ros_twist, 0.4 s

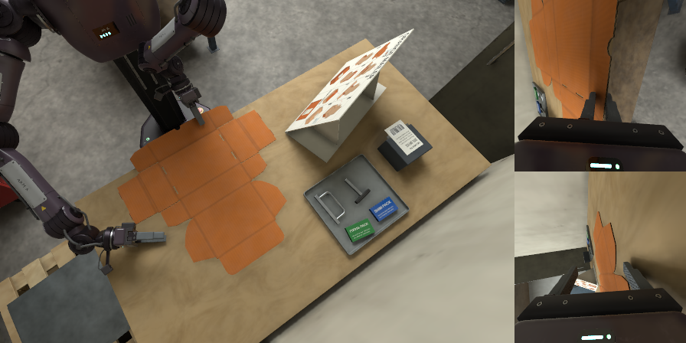R 684 -226 938, 49 84 -24, -12 -21 -97, 85. L 375 80 902, 68 0 -73, -73 0 -68, 16. Base. Camera 905 -22 1786, -26 18 -95, 55 84 1

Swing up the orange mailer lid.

right_twist: {linear: {x: 0.000, y: 0.000, z: 0.000}, angular: {x: 0.00, y: 0.00, z: 0.00}}
right_gripper: {position: 0.085}
left_twist: {linear: {x: 0.017, y: 0.000, z: 0.040}, angular: {x: -0.01, y: -0.09, z: 0.00}}
left_gripper: {position: 0.007}
cmd_vel: {linear: {x: 0.000, y: 0.000}, angular: {z: 0.000}}
